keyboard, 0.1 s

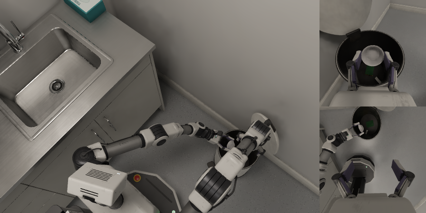R 269 1294 344, 0 100 0, 75 0 -67, 96. L 241 1678 460, 85 40 -34, -37 0 -93, 58. Camera 2064, -10 91 40, 99 11 0

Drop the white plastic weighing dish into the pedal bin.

L> x2
